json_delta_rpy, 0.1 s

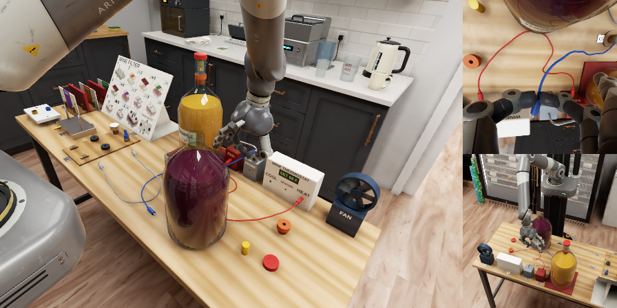R 633 -84 179, 3 11 -99, 18 98 11, 3, tips 0 -16 158, 30 95 176, 0 10 160, -30 95 176. Base. Camera 53 -359 610, 72 40 -56, 52 -85 6

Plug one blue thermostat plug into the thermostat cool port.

{"arm": {"position": {"x": 2.7, "y": -10.7, "z": -21.5}, "rotation": {"roll": 0.1, "pitch": 0.3, "yaw": 3.3}, "grip": 0.00}}
